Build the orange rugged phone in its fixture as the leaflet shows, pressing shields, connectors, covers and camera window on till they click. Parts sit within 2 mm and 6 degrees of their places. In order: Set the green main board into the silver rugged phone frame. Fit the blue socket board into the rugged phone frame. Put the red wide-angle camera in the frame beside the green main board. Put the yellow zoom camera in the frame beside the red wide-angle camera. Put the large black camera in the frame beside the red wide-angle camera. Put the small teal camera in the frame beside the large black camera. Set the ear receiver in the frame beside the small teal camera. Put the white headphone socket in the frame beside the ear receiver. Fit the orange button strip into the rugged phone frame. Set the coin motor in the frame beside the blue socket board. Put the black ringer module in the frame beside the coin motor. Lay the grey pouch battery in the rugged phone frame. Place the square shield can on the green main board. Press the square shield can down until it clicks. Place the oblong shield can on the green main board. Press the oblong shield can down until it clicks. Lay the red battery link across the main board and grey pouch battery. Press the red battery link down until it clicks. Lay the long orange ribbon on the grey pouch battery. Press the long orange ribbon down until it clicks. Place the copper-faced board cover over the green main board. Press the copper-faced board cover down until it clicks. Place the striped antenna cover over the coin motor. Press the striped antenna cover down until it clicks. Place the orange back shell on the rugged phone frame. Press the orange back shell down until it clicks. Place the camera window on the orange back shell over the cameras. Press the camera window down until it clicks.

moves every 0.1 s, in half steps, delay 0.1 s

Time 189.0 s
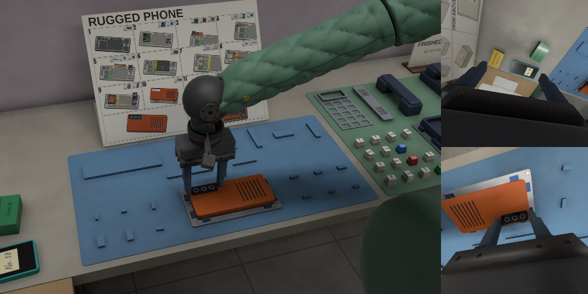C540 R501684434500600499405500470059e618579443 L379635398500600500589500546110e369603274

R502498499500500500473
hold
hold
hold
hold
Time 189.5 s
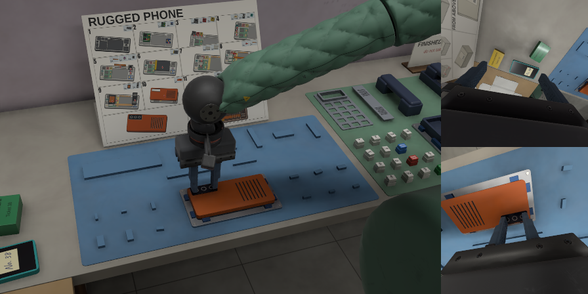C540 R501684434500600499405500470032e618579443 L379635399500600500589500546110e369603274

R503500500
R503506500
R503512500
R502516499
R502524499
R502532499
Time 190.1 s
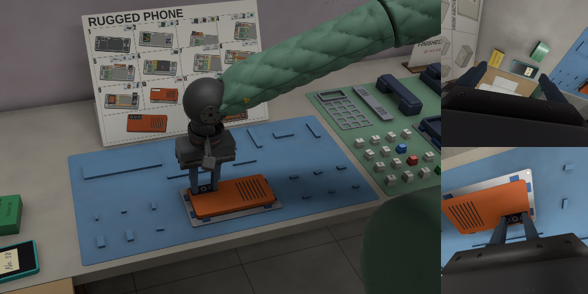C540 R501685434500600500405500470032e617580444 L380635398500600500589500546110e369603275

R503532500
hold
hold
R504532499500500500500
hold
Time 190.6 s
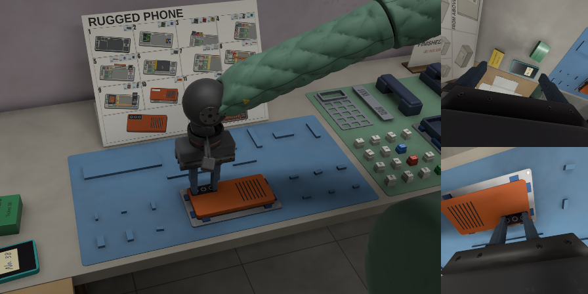C540 R501685434500600500405500470032e617580444 L380635398500600500589500546110e369603275

hold
R503514500e487508503
R503498500e490502501
R502486499e494498499
R506472498e502494499
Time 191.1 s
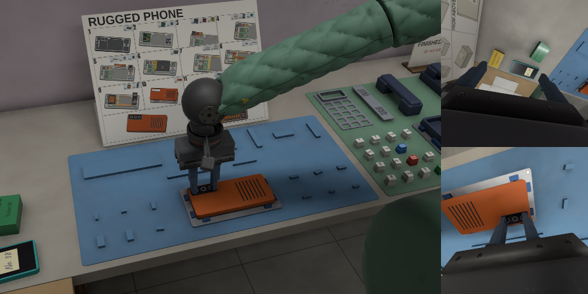C540 R501685434500600499405500470032e617579443 L379635399500600500589500546110e369603275

R521456491e516486494
R536444483501500502540e534480490
R552428478500500500540e550476485
R563412476500500500540e566470479
R569406474500500500539e575470474
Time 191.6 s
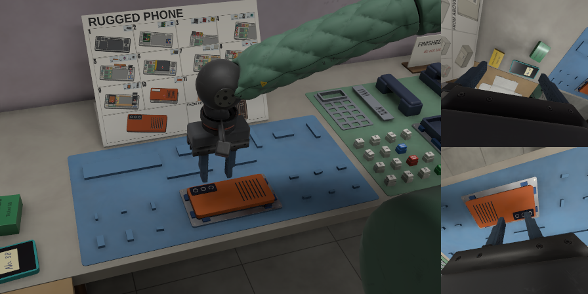C540 R510669430500600500405500470062e630572439 L379635398500600500589500546110e369603274

R569408474e573472473
R556426479e555482478
R540446485e533490486
R522472492
hold
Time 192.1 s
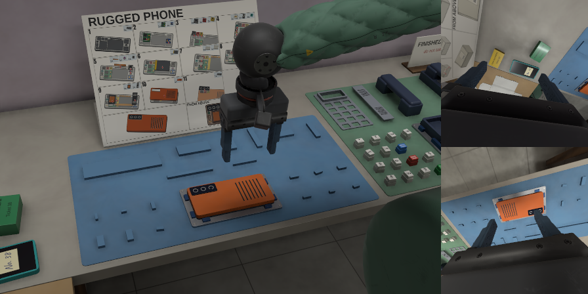C540 R522653425500600500405500470080e645566432 L379635398500600500589500546110e369603275

hold
R502500499
hold
hold
hold
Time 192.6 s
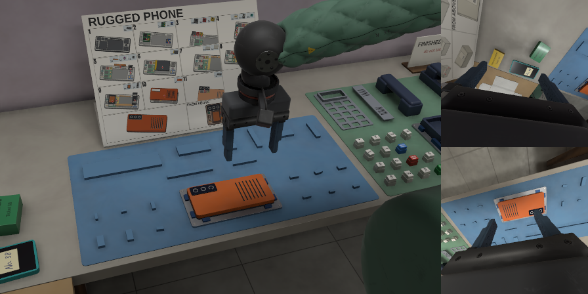C540 R522653425500600500405500470080e645566432 L379635399500600500589500546110e369603275

hold
hold
hold
hold
hold
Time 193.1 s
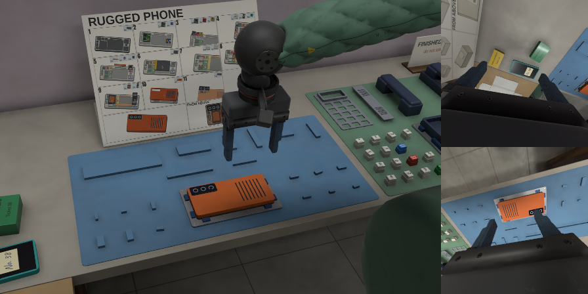C540 R522653425500600500405500470080e645566432 L379635399500600500589500546110e369603275

done
